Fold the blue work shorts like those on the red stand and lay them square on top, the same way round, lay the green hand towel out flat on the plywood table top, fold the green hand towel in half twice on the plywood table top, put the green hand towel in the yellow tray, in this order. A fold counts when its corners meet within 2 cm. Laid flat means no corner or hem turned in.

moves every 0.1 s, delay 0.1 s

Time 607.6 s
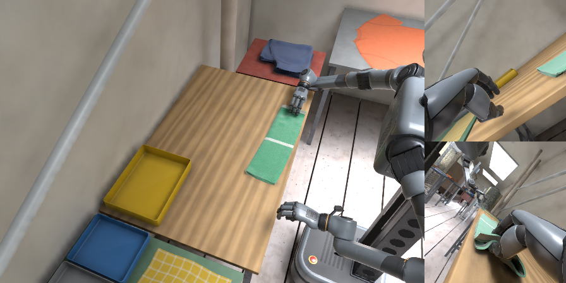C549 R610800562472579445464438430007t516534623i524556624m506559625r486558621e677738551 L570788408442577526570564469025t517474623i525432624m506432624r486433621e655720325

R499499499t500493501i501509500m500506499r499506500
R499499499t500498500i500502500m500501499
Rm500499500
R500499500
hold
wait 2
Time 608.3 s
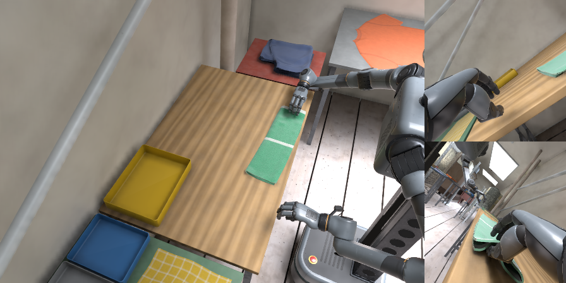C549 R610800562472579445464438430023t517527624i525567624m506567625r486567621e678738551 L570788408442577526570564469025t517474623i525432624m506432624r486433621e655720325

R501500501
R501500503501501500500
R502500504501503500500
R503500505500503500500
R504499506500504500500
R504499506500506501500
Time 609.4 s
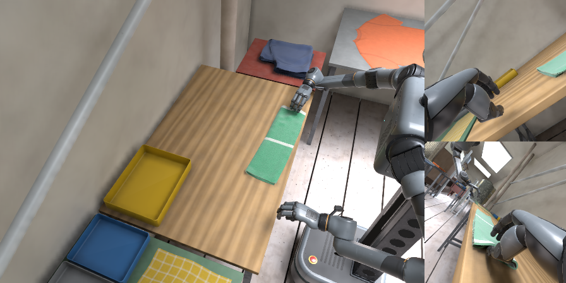C549 R613799567464579450454439436023t517527624i525567624m506567625r486567621e688738552 L570788408442577526570564469025t517474623i525432624m506432624r486433621e655720325

R507497503500508501500
R507497503500507501500
R506497502500506500500
R505497501500505500500
R504498500500504500500
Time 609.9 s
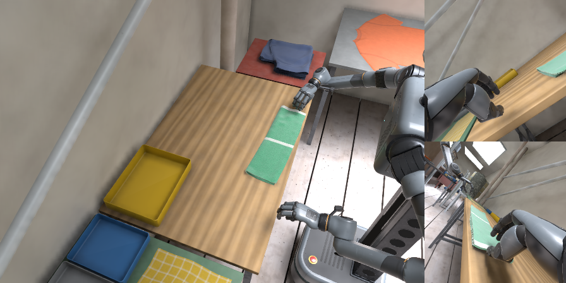C549 R616798569458579456446439442023t517527624i525567624m506567625r486567621e699737551 L570788408442577526570564469025t517474623i525432624m506432624r486433621e655720325

hold
hold
hold
R501498500500502500500 L498499506499501499500t500507500i501494500m500494500r499493500
R503497500500505500500 L497498512499501497500t500509500i501491500m500491500r499490500
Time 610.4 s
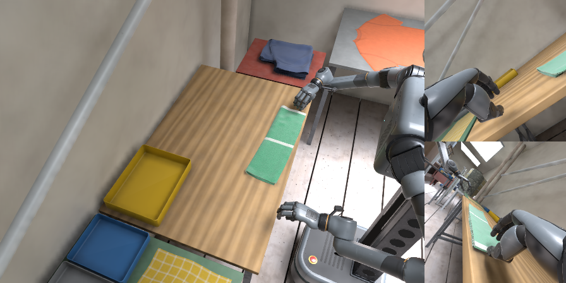C549 R617797569456579457444439444023t517527624i525567624m506567625r486567621e702736551 L570788408442577526570564469025t517474623i525432624m506432624r486433621e655720325

R506494499500509501500 L496497519498502495500
R508493497499511501500 L495497525497503494500
R510492496499513501500 L493496531497504493500r500499500
R510491496499515501500 L492496534497505492500e482522509
R511492496500516501500 L492496535497506491500e459513501
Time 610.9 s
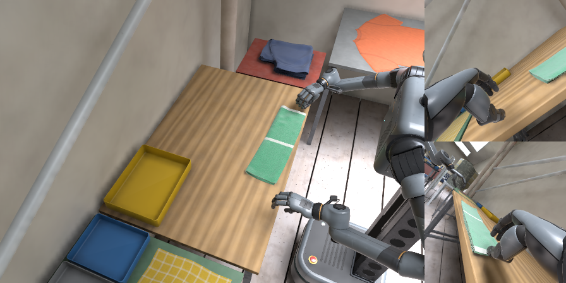C549 R620794568449579465436438455023t517527624i525567624m506567625r486567621e715734548 L568787419450583526574556463043t517483623i526423625m506423624r485423621e658730330

R511493495500516501500 L492498534496505491500e448508499
R511493493499516501500 L492499532496505491500e447506503
R511494493499515501500 L493499531496505491500e450505507
R512496493500515501500 L494499530496505492500e454506511
R512497492500516501500 L494500530496504492500e457508515
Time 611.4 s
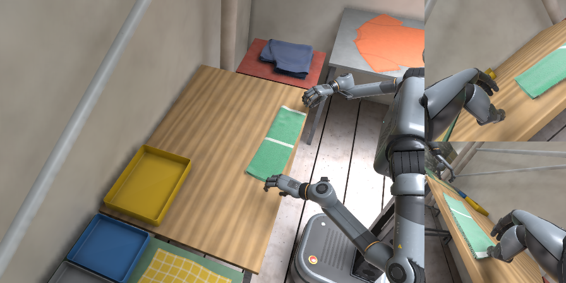C549 R626790565440578480426437476023t517527624i525567624m506567625r486567621e734732537 L565786438467591524577541452043t517483623i526423625m506423624r485423621e632735333

R512498490500516501500 L494501530496504492500
R511498488500516501500 L494502530496504492500
R511498486500516500500 L494504530495504492500
R511498484500516500500 L494505529495504492500
R510498482500515501500 L495506528496503492500
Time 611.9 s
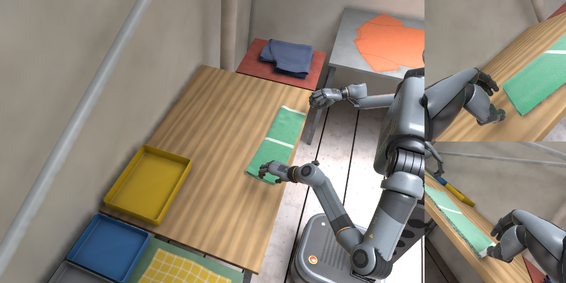C549 R631789560437577499423437499023t517527624i525567624m506567625r486567621e746734518 L563787454483597518578525442043t517483623i526423625m506423624r485423621e612741344

R510498481500515501500 L495508526496503492500
R510499480500516501500 L495510524496504492500
R509500480500515501500 L495511522496504492500
R507500480500514500500 L496513517497503494500
R506500481500512500500 L497515513497502496500
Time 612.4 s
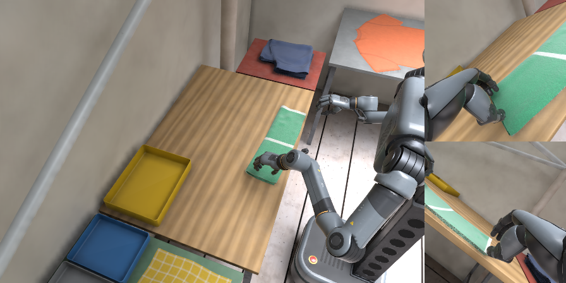C549 R637788551438576518426436521023t517527624i525567624m506567625r486567621e750738490 L561793468498599510576508435043t517483623i526423625m506423624r485423621e600744358

R504500484500510500500 L498516509498502497500e493501512
R502500489500507500500 L499513506499501498500
R501501494 L499507503
hold
hold
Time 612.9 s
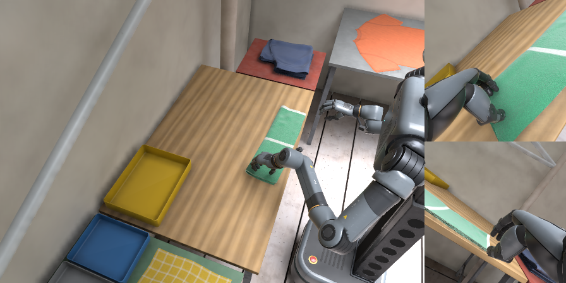C549 R638788544442577527431436532023t517527624i525567624m506567625r486567621e746738471 L560800472503600506574502433043t517483623i526423625m506423624r485423621e597746364

hold
hold
L500502499
L500503500
L500503500
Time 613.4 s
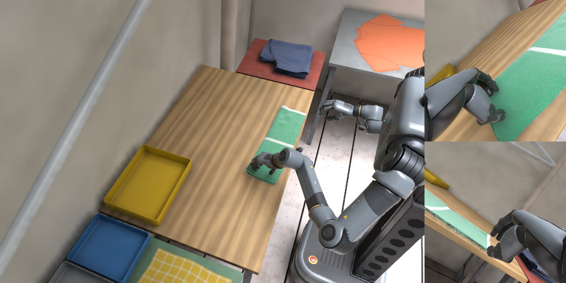C549 R638788544442577527431436532023t517527624i525567624m506567625r486567621e746738471 L560800472503600506574502433043t517483623i526423625m506423624r485423621e597746364

L500503500
L500503500
L500503500
L500503500
L500503500
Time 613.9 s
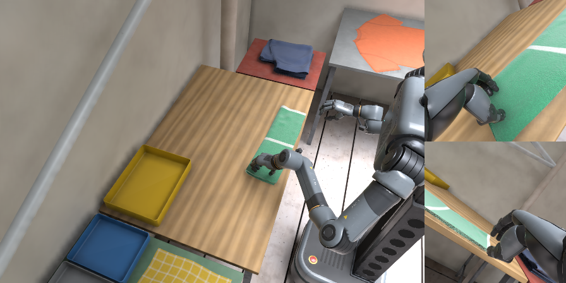C549 R639788544442577527431436532023t517527624i525567624m506567625r486567621e746738471 L560802472503600506574502433043t517483623i526423625m506423624r485423621e597746364

L500502500
L500503500
Lt500501500
L500500500t500501501m500500501
hold
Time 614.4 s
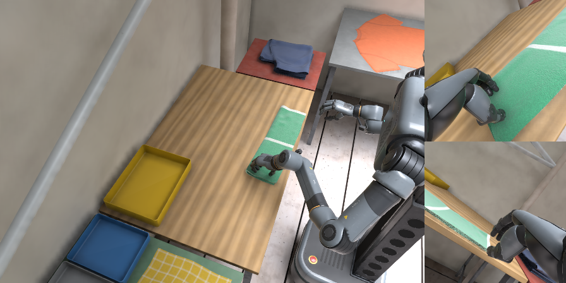C549 R639788544442577527431436532023t517527624i525567624m506567625r486567621e746738471 L560802472503600506574502433043t517483623i526423624m506423624r485423621e598746365

hold
hold
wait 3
L499501497m500499500
L497502494
L495502489
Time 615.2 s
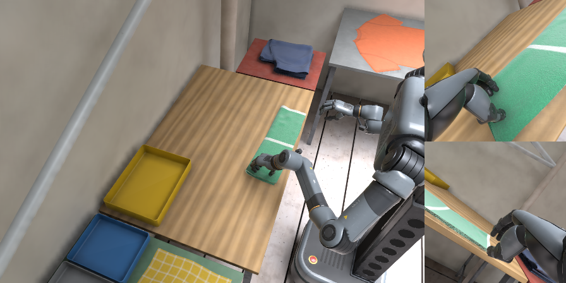C549 R639788544442577527431436532023t517527624i525567624m506567625r486567621e746738471 L560802472503600506574502433043t517483624i526423624m506423625r485423621e597746364

L494502484t499502499
L492502480
L491502478
L491502478
L491503478m500499500
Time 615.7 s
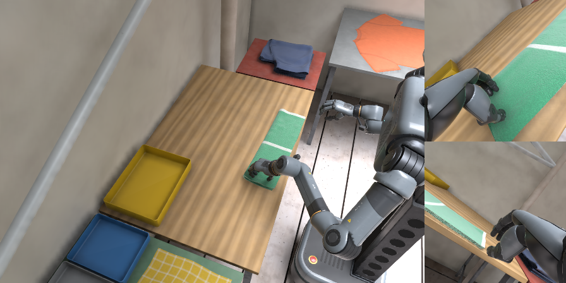C549 R639788544442577527431436532023t517527624i525567624m506567625r486567621e746738471 L557802464503600507574502433044t517483623i526423624m506423625r485423621e598743358

L490502477
L490502477
L490502477t499502501
L490502477
L491502477
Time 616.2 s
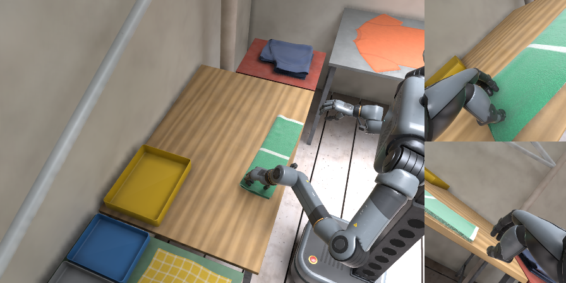C549 R639788544442577527431436532023t517527624i525567624m506567625r486567621e746738471 L552803453503600507574502433044t517483623i526423624m506423624r485423621e599737350

L491503476
L490502477t498502500
L490502477
L490503477
L491502477
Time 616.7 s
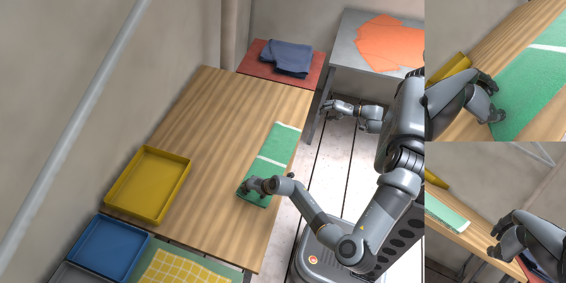C549 R639788544442577527431436532023t517527624i525567624m506567625r486567621e746738471 L547803442503600507574502433044t517483624i526423624m506423624r485423621e601731344

L491502477
L491503477
L490502476
L490502476t499502500
L491503478
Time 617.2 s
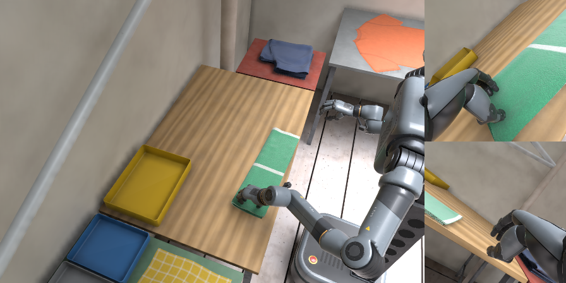C549 R639788544442577527431436532023t517527624i525567624m506567625r486567621e746738471 L542803430503600507574502433044t516483624i526423624m506423624r485423621e601723338

L492502480
L493502484
L495503487
L497503492500501500500
hold
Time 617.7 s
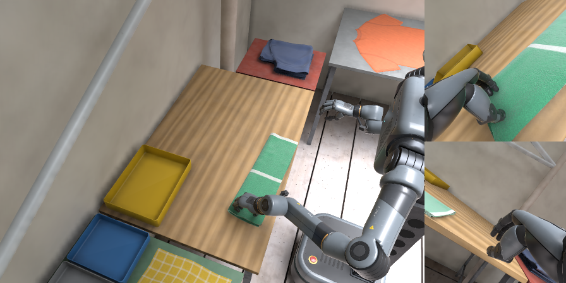C549 R639788544442577527431436532023t517527624i525567624m506567625r486567621e746738471 L538803422503600507575502433044t516483624i526423624m506423624r485423621e602718336

hold
L499502498
hold
L501503498499499500500t500502500
L504503497
L508503496500499500500
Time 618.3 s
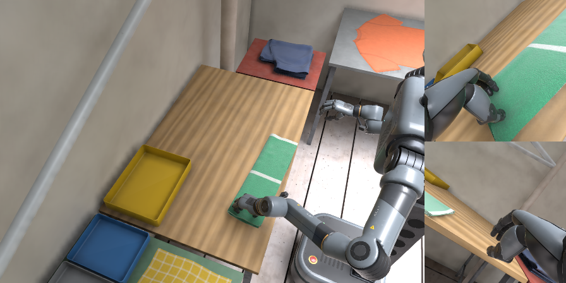C549 R639788544442577527431436532023t517527624i525567624m506567625r486567621e746738471 L538803421503600506574502433043t517483623i526423624m506423624r485423621e602717335

L511503496500498500500
L513503496500497500500t500503500
L515503496500497500500
L516503496500497499500
L517503497500497499500m500500501
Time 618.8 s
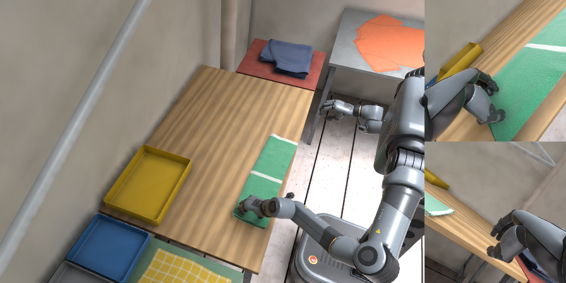C549 R639788544442577527431436532023t517527624i525567624m506567625r486567621e746738471 L544803419502600507577502437044t516483623i526423624m506423624r485423621e606718333

L516503497500497500500t500503501
L516503497500497500500i500501501
L517503497500496499500
L517504498500496499500t500504500i500501500
L517503498500497500500
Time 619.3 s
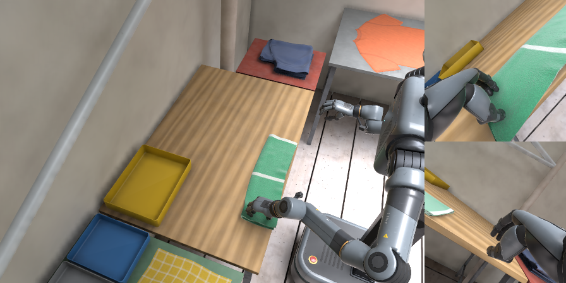C549 R639788544442577527431436532023t517527624i525567624m506567625r486567621e746738471 L552803417502600507581502441043t516483624i526423625m506423625r485423621e613719330

L517503499499497500500t501504500
L517503500499496499500m500501500
L517503500500496499500
L517503500500497500500
L516503501500497500500m500500499
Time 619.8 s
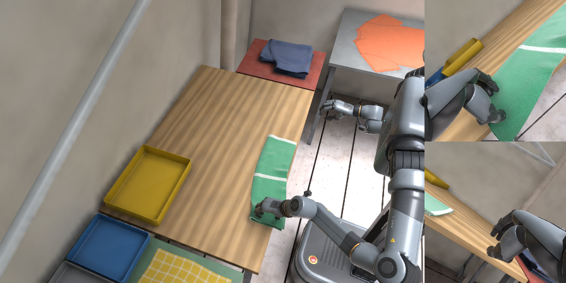C549 R639788544442577527431436532023t517527624i525567624m506567625r486567621e746738471 L560803417502600507585502447045t517485624i526424625m506424625r485423621e620722328

L515502502500497499500t500499500
L514502502500497499500t500498500
L511502502t500497500
L509502501500498499500m500500501
L506502501
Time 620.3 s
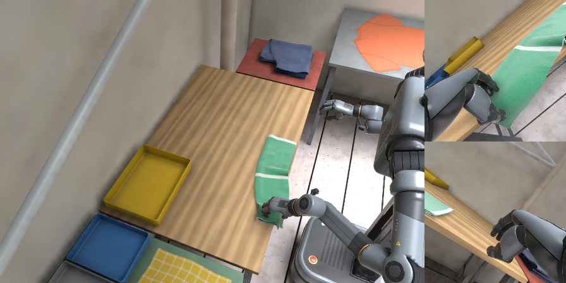C549 R639788544442577527431436532023t517527624i525567624m506567625r486567621e746738471 L566803418501600507587502451044t517484624i526423625m506423624r485423621e627725328

Lm500500501
hold
hold
hold
hold
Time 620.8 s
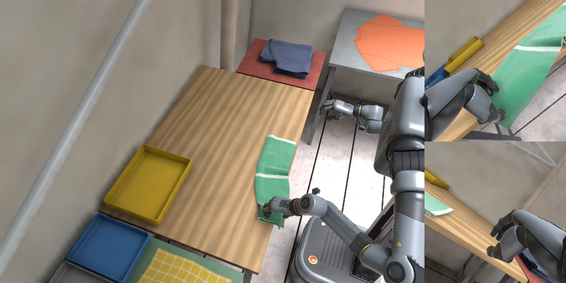C549 R639788544442577527431436532023t517527624i525567624m506567625r486567621e746738471 L567803418501600507587502452044t517484624i526423625m506423625r485423621e628726328

hold
L500500500500500500500
L501499500
L501498500
L501498500
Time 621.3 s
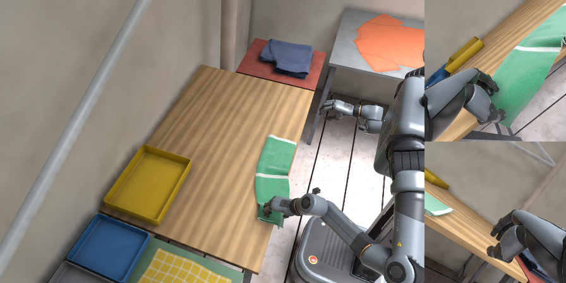C549 R639788544442577527431436532023t517527624i525567624m506567625r486567621e746738471 L567802418501600507587503452044t517484624i526424625m506423625r485423621e628726328

L500498500
L500499500
hold
hold
L500498498501502501500t500505500i501494500m500495500r500495500
L500495497501504503500t500511500i501489500m500489500r499489500
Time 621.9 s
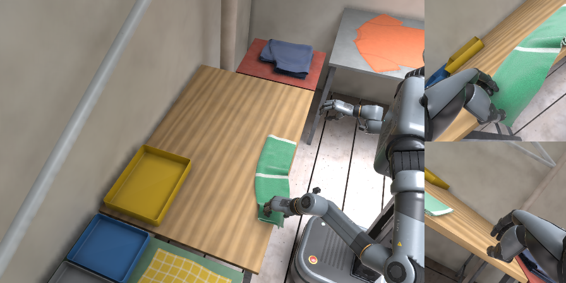C549 R639788544442577527431436532023t517527624i525567624m506567625r486567621e746738471 L567802418501600507587502452044t517484624i526424625m506423625r485423621e628725328

L500493495502506505500t500516500i501485500m500485500r499485500
L500492493504507506500t500514500i501487500m500486500r499487500
L499491492504508507500r499492500
L499491492504509508500
L499492491505510508500
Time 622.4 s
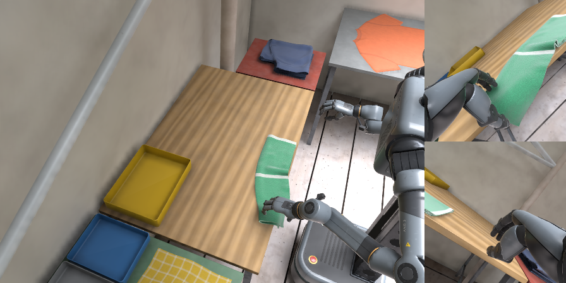C549 R639788544442577527431436532023t517527624i525567624m506567625r486567621e746738471 L567798415493599512581513442079t517501624i528406625m506405625r483406621e633719325

L499494491505510508500i500499500
L499495492505509508500
L499496492505509508500
L499498492505510508500
L499500493505510508500
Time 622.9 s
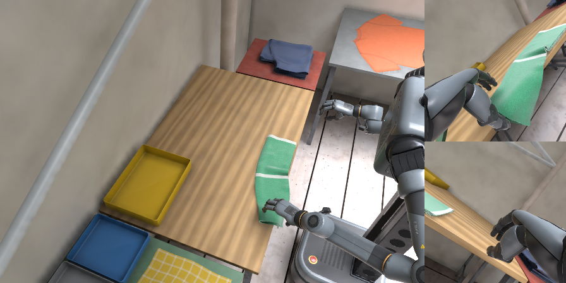C549 R639788544442577527431436532023t517527624i525567624m506567625r486567621e746738471 L566794411481595524566530431081t517502624i528405625m506404625r483405621e643718323

L498501493506509507500
L498502492508508506500
L498503492509508505500
L498504492510508505500
L497505492510509504500
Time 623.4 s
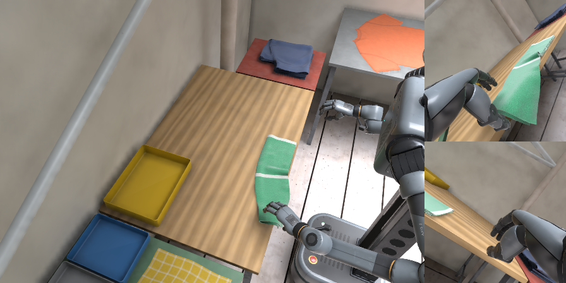C549 R639788544442577527431436532023t517527624i525567624m506567625r486567621e746738471 L565794408475588540549547427081t517502624i528404625m506404625r483405621e649723325

L497506493509509504500
L497507494509509505500
L498507494509508505500
L498507495509508505500
L499508496509509504500
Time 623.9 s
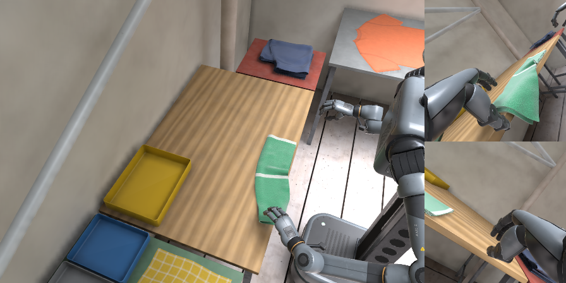C549 R638788544442577527430436532023t517527624i525567624m506567625r486567621e746738471 L563797405476577559532564430081t517502624i528404625m506404625r483405621e646729328

L498508497509509504500
L498509498509508504500
L498511501510508503500
L497512503510508503500
L496512504509508502500
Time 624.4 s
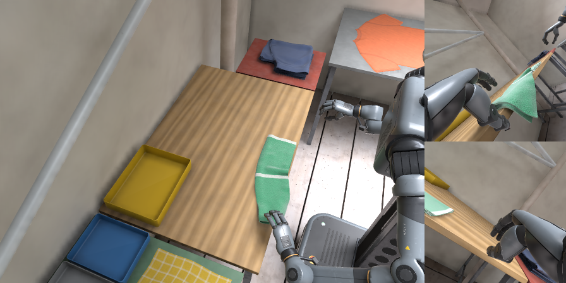C549 R639788544442577527430436532023t517527624i525567624m506567625r486567621e746738471 L563801404481563576516578440081t517502624i528404625m506404625r483405621e638738334

L496512504508507501500
L497510504506505501500
L498507503504503501500
L499504502502502501500
hold
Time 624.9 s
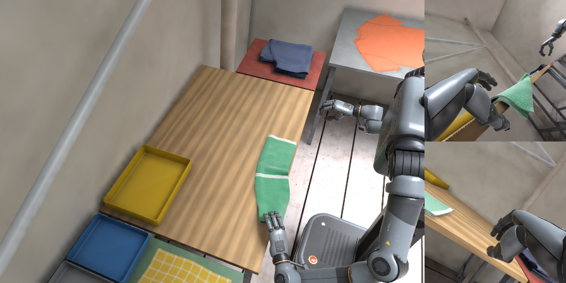C549 R638788544442577527430436532023t517527624i525567624m506567625r486567621e746738471 L561806406488551585508586450081t517502624i528404625m506404625r483405621e628746343

hold
hold
L501502501
L501504503
L501507505
L502509506
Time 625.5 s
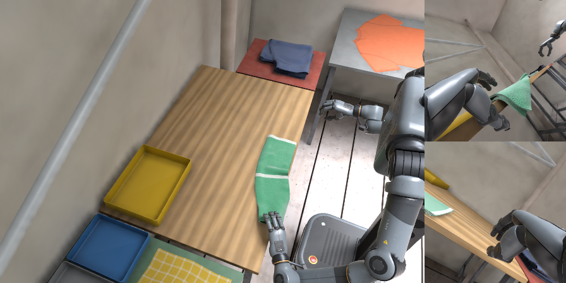C549 R639788544442577527431436532023t517527624i525567624m506567625r486567621e746738471 L562808407489550586507586450081t517502624i528404625m506404625r483405621e627747344

L502508505
L501506504
hold
hold
L500500500
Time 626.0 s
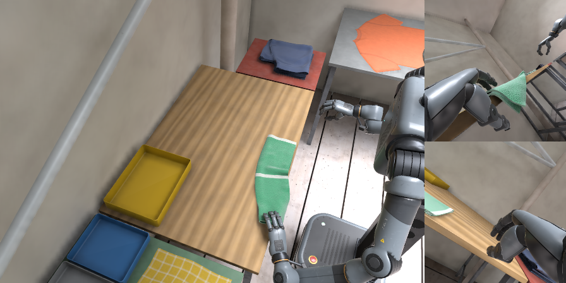C549 R639788544442577527431436532023t517527624i525567624m506567625r486567621e746738471 L562811409489550586507586450081t517502624i528404625m506404625r483405621e627749347

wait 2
L500501500
L500502500
L500503500
L500503500
L500503500
L500503500
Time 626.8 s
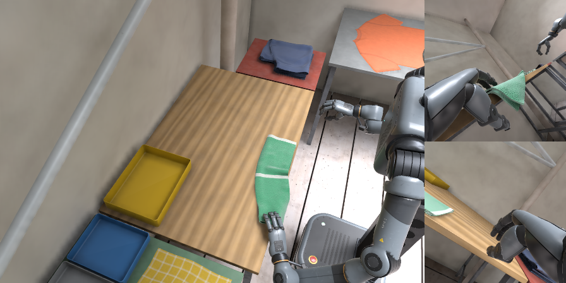C549 R639788544442577527431436532023t517527624i525567624m506567625r486567621e746738471 L562812409489550586507586450081t517502624i528404625m506404625r483405621e626749347

L500503501
L500503501
L501503500
L501503499
L500502500i500501500
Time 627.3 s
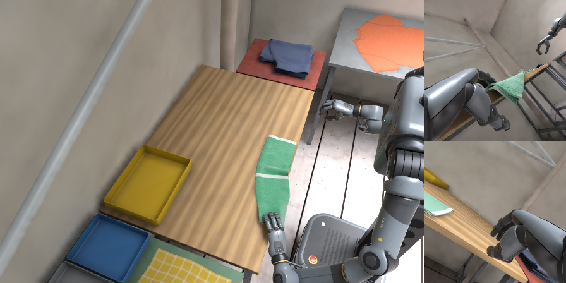C549 R639788544442577527431436532023t517527624i525567624m506567625r486567621e746738471 L562814410488550586507587450082t517502624i528404625m506404625r483404621e626750349

Lm500501499
Li500502500m500502499
hold
L500501500i500503500
Lm500503500
L502501500
L503501499
L505501499i500503501m500503501
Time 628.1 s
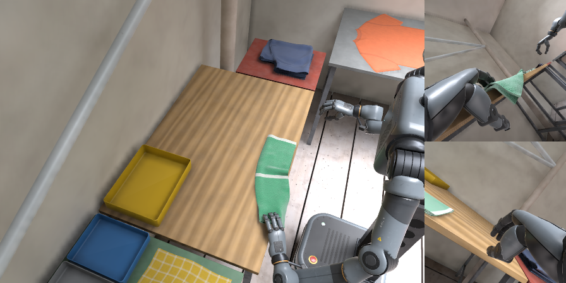C549 R639788544442577527431436532023t517527624i525567624m506567625r486567621e746738471 L563814410488550586507587450082t517502624i528404624m506404624r483404621e626750349

L506501499r500501499
L507502498
L507502499
L507501499r500501500
L507501499i500503501
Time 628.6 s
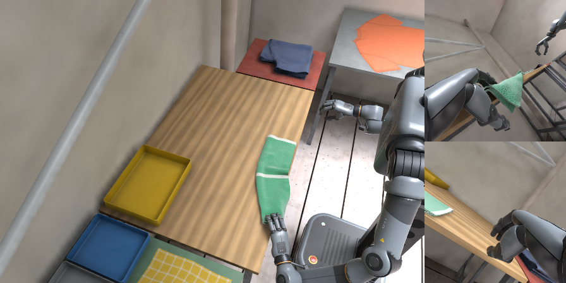C549 R639788544442577527431436532023t517527624i525567624m506567625r486567621e746738471 L565814409488550586507587451081t517502624i528404625m506404625r483404620e628750348

L505502499r500501501
L503502499m500504500
Li500502500
hold
hold
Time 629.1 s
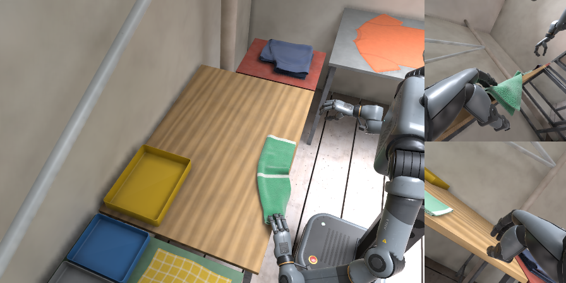C549 R639788544442577527431436532023t517527624i525567624m506567625r486567621e746738471 L567814409488550586507587451081t517502624i528406625m506404625r483404621e629750347

Li500501500
L500501500i500500499
L500499500
L500497500
L499495499i500499500m500504500
